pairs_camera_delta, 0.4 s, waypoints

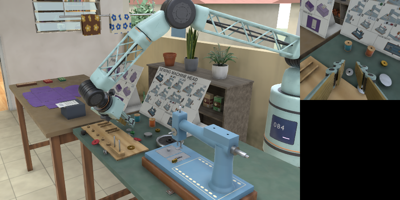R -115 114 1414, 37 42 83, 87 15 -46, 36. Base. Camera 610, -1 -95 -32

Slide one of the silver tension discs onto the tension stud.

position x=+2 y=-1 z=-1 rotation rx=-0.1 ry=-3.6 rz=-1.2 | base forward=+0 left=+0 turn_left=+0.0
